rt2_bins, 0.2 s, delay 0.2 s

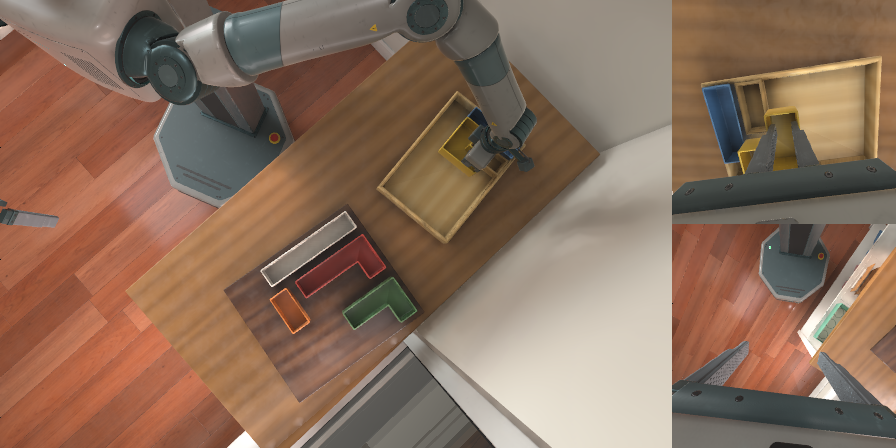R 442 -13 295, 0 0 -100, 0 100 0, 128. L -103 850 86, 0 0 -100, 96 -28 0, 27. Base. Camera 282 621 1128, -8 -2 -100, -40 92 1

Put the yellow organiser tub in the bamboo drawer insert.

0 128 128 128 128 128 128 0 127 128 125 128 128 128 195 128 128 128
